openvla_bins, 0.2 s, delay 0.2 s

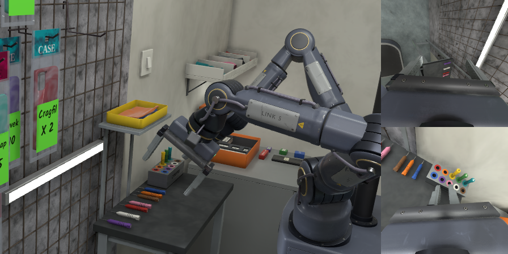R -16 89 1790, -73 54 40, -6 -65 76, 19. L -49 101 1152, -54 72 44, -77 -63 11, 110. Base. Camera 713, 10 -95 -28

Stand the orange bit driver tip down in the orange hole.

128 130 123 148 113 117 44 128 128 128 128 128 128 255 128 128 128
